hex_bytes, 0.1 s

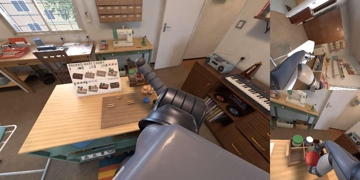R 33 510 659, -17 98 8, 41 0 91, 51, tips 15 14 124, 23 80 125, 6 79 125, -10 43 56, -22 42 51. L -607 101 -82, -67 -17 72, 71 -42 57, 96, tips 15 12 123, 21 -106 124, 4 -106 125, -13 -107 122, -28 -104 102. Base. Head -57 47. Camera 674, 0 74 68, 100 0 0

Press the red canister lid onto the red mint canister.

8218B48157EA7EB8DAA0F800800800800800800800800800800800800800800800800800800800800800000800800800800800800800800800800800800800800800800800800800800
